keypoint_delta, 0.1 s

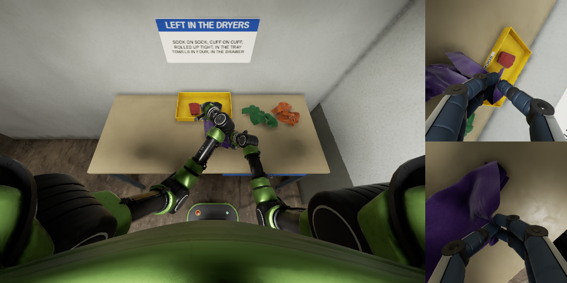R 125 891 430, -3 99 14, 61 13 -78, 0, tips 0 -5 146, 12 5 147, -12 6 147. L -46 682 516, -29 82 50, -41 -57 71, 0, tips 0 10 147, 12 -4 147, -12 -7 148. Base. Head 0 63. Camera 1813, 0 89 45, 100 0 0

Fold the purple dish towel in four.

R506458483506497518509498522t500525485i500480489m500480489 L458494470502497505501497505t500472484i500520489m500523488 B500500500 E500500
